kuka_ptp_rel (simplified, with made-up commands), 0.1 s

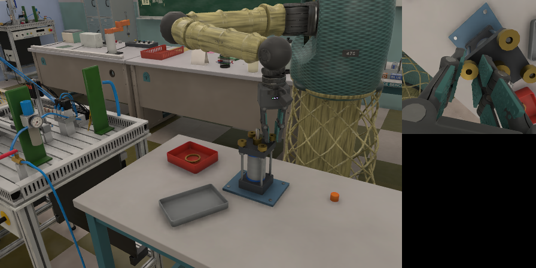R joints 94 58 84 111 -88 -87 -139, 696 -284 183, 0 1 -100, 20 -98 -1, 22. Torso joints 674. Base. Camera 1600 -281 607, -88 -21 -43, -21 98 -5

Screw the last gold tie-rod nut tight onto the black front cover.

PTP_REL {A1 0.67, A2 -0.18, A3 -0.68, A4 -0.10, A5 0.33, A6 -0.12, A7 11.18}
GRIP(9.7)
SET_torso({t1 -1.3})
